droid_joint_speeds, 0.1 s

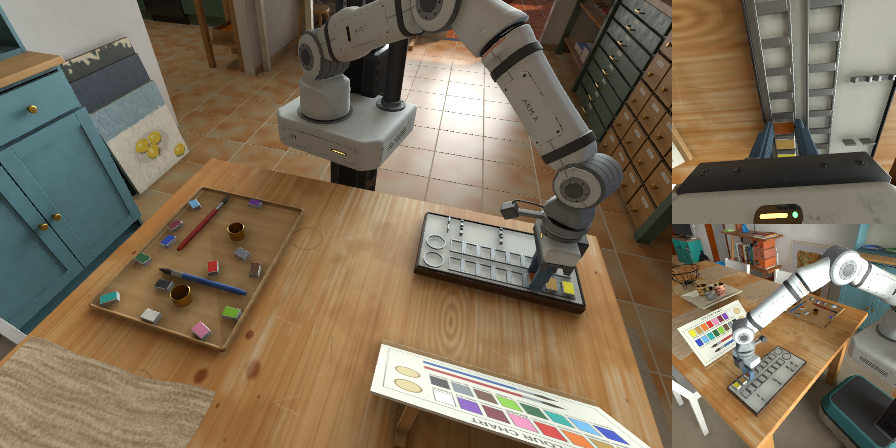R joints -68 58 68 1 50 -36, 317 647 41, 2 7 -100, -97 -23 -3, 29. Torso joints 454. Camera 866 519 574, -62 -36 -70, -52 86 1

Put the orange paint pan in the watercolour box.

[-0.02, 0.14, -0.30, -0.07, 0.31, 0.06, 0.75, 0.000]
